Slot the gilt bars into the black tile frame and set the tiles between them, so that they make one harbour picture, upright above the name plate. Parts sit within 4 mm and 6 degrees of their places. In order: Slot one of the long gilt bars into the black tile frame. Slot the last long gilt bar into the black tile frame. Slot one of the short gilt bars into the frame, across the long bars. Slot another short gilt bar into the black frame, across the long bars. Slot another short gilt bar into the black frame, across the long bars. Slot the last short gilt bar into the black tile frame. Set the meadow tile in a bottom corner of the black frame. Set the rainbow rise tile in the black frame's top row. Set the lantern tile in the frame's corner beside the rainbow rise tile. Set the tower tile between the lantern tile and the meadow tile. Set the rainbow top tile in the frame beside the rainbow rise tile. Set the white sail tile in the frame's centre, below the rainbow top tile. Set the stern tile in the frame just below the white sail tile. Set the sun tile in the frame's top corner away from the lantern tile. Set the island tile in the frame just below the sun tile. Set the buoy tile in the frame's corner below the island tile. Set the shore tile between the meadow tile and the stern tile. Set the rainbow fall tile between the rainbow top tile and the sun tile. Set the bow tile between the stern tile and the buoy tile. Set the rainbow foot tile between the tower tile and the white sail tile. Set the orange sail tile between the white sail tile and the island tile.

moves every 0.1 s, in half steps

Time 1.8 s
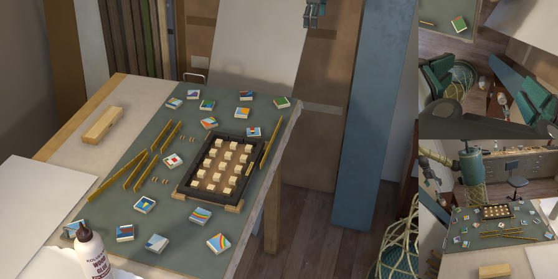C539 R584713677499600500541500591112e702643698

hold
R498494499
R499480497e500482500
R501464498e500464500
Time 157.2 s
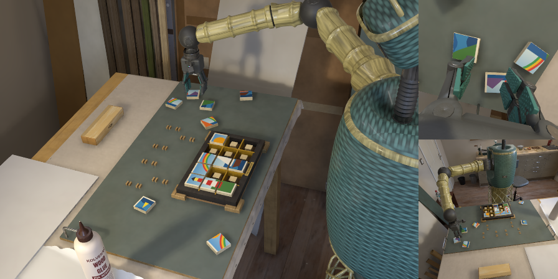C539 R462772666500600499404500528059e578689644

R483518556502464501500
R488526533502478501500
R494524513
R499516502503498499500
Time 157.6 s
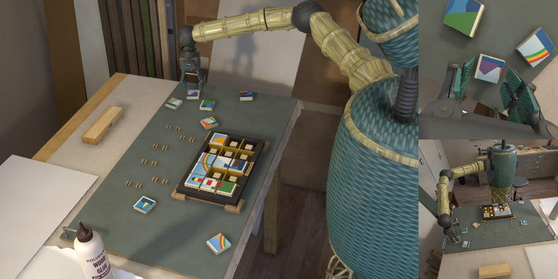C539 R459776675500600498401500510059e572693643

hold
R499500497502500501500
R499498497
R499498497
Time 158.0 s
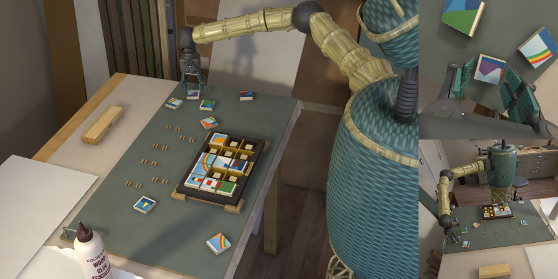C539 R459777675500600499400500510059e572693643

hold
hold
R500498496
hold
hold
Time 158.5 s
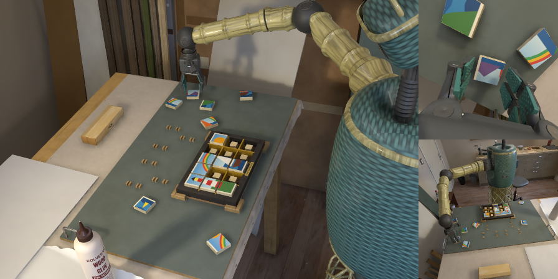C539 R459777675499600500400499510059e573693643

hold
R498510499
R498520499
R498524499
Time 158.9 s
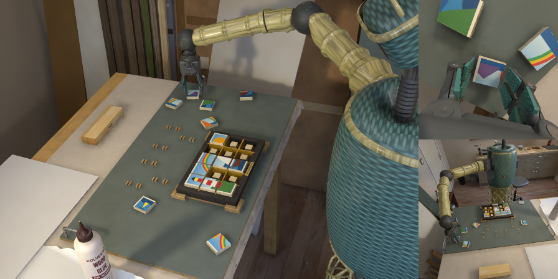C539 R459780675500600499400500510059e572694643

R498518499
R499510497
R499504497
hold
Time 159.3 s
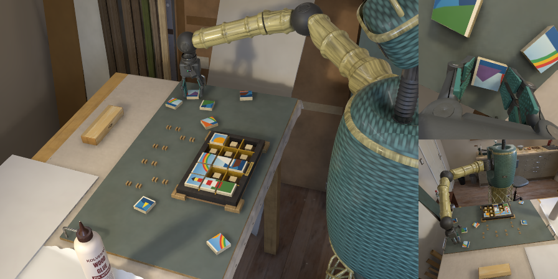C539 R459783675500600499400500510059e571695643

hold
R499500497500500500486
hold
R501498498
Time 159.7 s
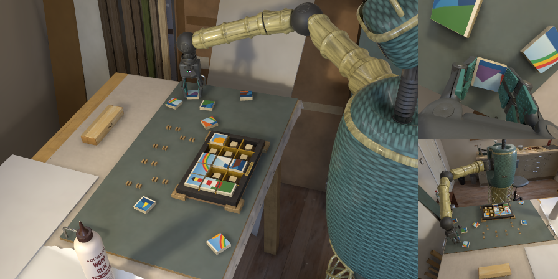C539 R459783675500600499400500510051e571695643

hold
hold
hold
R504486486500496500500
R511472472500490500500
